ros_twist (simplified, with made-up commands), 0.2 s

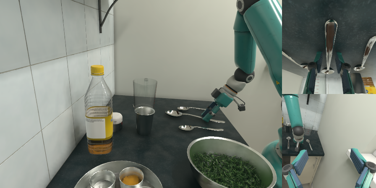R 419 -78 1173, 34 94 -7, 88 -29 37, 96. L 346 360 861, 4 50 -86, -100 8 0, 32. Camera -408 593 1213, 94 8 -33, 10 -99 3

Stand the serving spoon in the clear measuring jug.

right_twist: {linear: {x: 0.000, y: 0.000, z: 0.000}, angular: {x: 0.00, y: 0.00, z: 0.00}}
right_gripper: {position: 0.096}
left_twist: {linear: {x: -0.002, y: 0.002, z: -0.002}, angular: {x: 0.00, y: 0.00, z: 0.00}}
left_gripper: {position: 0.000}
